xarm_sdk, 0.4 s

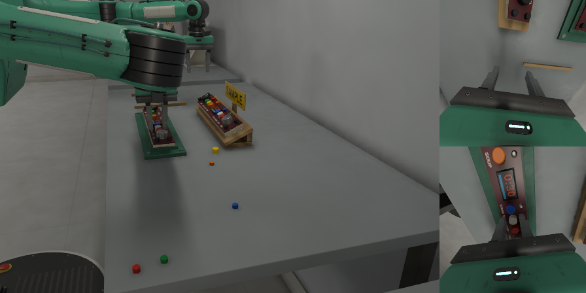R 478 -30 849, 0 0 -100, 100 -1 0, 29. L 677 311 943, 0 0 -100, -100 7 0, 60. Base. Camera 374 -1029 1179, 26 89 -37, 96 -28 0
right.set_servo_cartesian([477.7, -30.1, 848.7, -179.8, 0.1, 89.5])
right.set_gripper_position(224)
left.set_servo_cartesian([677.3, 310.7, 943.0, -179.9, 0.3, -93.8])
left.set_gripper_position(461)
base.move(0.0, 0.0, 0.0)

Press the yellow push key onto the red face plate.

right.set_servo_cartesian([477.1, -30.9, 856.7, -179.8, 0.1, 89.5])
right.set_gripper_position(247)
left.set_servo_cartesian([677.1, 310.8, 943.7, -179.9, 0.4, -93.8])
